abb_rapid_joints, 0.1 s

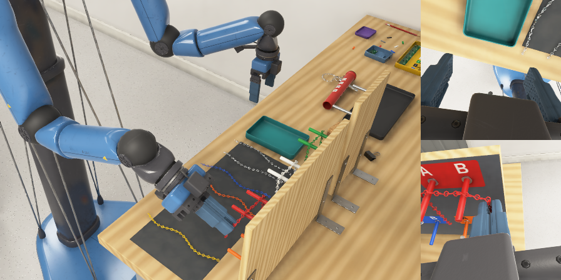R joints 2 11 102 7 -52 -7, 687 -215 1132, 88 6 -47, 7 -100 0, 5. L joints 22 12 101 0 -113 -22, 469 372 1018, 0 0 -100, 0 -100 0, 94. Torso joints 832. Camera 918 -671 1797, -39 64 -66, 84 54 3
T_ROB_R: MoveAbsJ [2.0,10.9,102.3,6.9,-51.7,-6.9], vmax, fine, tool0;
T_ROB_R: g_MoveTo 4.7;
T_ROB_L: MoveAbsJ [21.9,12.2,101.3,0.0,-113.5,-21.9], vmax, fine, tool0;
T_ROB_L: g_MoveTo 94.0;
Set_torso [831.5];

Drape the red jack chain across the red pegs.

T_ROB_R: MoveAbsJ [1.7,10.4,100.9,6.8,-49.8,-6.9], vmax, fine, tool0;
T_ROB_R: g_MoveTo 0.0;
